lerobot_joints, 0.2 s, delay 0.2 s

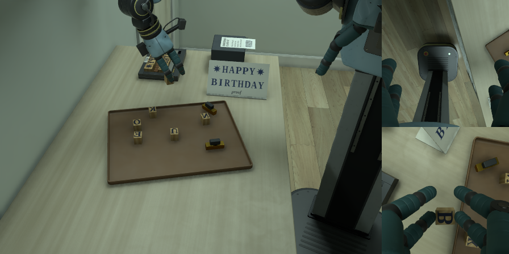R joints 30 118 -61 95 -57 85 107, 206 -557 103, -31 28 -91, 66 75 0, 20, tips 19 -18 131, 19 18 131, -19 19 132, -19 -20 132. L joints 125 -1 -93 71 -55 98 -17, 404 -80 326, 0 0 -100, 0 -100 0, 112, tips 19 66 131, 19 -66 131, -19 -66 131, -19 66 131. Torso joints 647. Base. Camera 1010 -82 629, -70 -37 -61, -47 88 1
{"right_j1.pos": 30.2, "right_j2.pos": 118.5, "right_j3.pos": -61.4, "right_j4.pos": 95.4, "right_j5.pos": -57.2, "right_j6.pos": 85.4, "right_j7.pos": 107.1, "right_grip.pos": 17, "right_thumb_x.pos": 18.7, "right_thumb_y.pos": -17.9, "right_thumb_z.pos": 131.1, "right_index_x.pos": 18.6, "right_index_y.pos": 17.8, "right_index_z.pos": 131.2, "right_middle_x.pos": -18.6, "right_middle_y.pos": 19.4, "right_middle_z.pos": 131.8, "right_ring_x.pos": -18.6, "right_ring_y.pos": -20.3, "right_ring_z.pos": 131.9, "left_j1.pos": 125.1, "left_j2.pos": -1.1, "left_j3.pos": -93.1, "left_j4.pos": 70.9, "left_j5.pos": -55.5, "left_j6.pos": 97.8, "left_j7.pos": -16.5, "left_grip.pos": 100, "left_thumb_x.pos": 18.6, "left_thumb_y.pos": 66.1, "left_thumb_z.pos": 131.0, "left_index_x.pos": 18.6, "left_index_y.pos": -66.1, "left_index_z.pos": 131.0, "left_middle_x.pos": -18.6, "left_middle_y.pos": -66.1, "left_middle_z.pos": 131.0, "left_ring_x.pos": -18.6, "left_ring_y.pos": 66.1, "left_ring_z.pos": 131.0, "t1.pos": 646.9, "forward.pos": 0.0, "left.pos": 0.0, "turn_left.pos": 0.0}

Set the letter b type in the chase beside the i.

{"right_j1.pos": 34.9, "right_j2.pos": 130.0, "right_j3.pos": -78.5, "right_j4.pos": 96.6, "right_j5.pos": -67.5, "right_j6.pos": 78.4, "right_j7.pos": 67.1, "right_grip.pos": 18, "right_thumb_x.pos": 18.7, "right_thumb_y.pos": -18.1, "right_thumb_z.pos": 131.1, "right_index_x.pos": 18.6, "right_index_y.pos": 18.2, "right_index_z.pos": 131.3, "right_middle_x.pos": -18.6, "right_middle_y.pos": 15.8, "right_middle_z.pos": 131.0, "right_ring_x.pos": -18.6, "right_ring_y.pos": -16.3, "right_ring_z.pos": 130.9, "left_j1.pos": 125.1, "left_j2.pos": -1.1, "left_j3.pos": -93.2, "left_j4.pos": 70.9, "left_j5.pos": -55.5, "left_j6.pos": 97.7, "left_j7.pos": -16.5, "left_grip.pos": 100, "left_thumb_x.pos": 18.6, "left_thumb_y.pos": 66.1, "left_thumb_z.pos": 131.0, "left_index_x.pos": 18.6, "left_index_y.pos": -66.1, "left_index_z.pos": 131.0, "left_middle_x.pos": -18.6, "left_middle_y.pos": -66.1, "left_middle_z.pos": 131.0, "left_ring_x.pos": -18.6, "left_ring_y.pos": 66.1, "left_ring_z.pos": 131.0, "t1.pos": 646.9, "forward.pos": 0.1, "left.pos": 0.1, "turn_left.pos": 0.0}
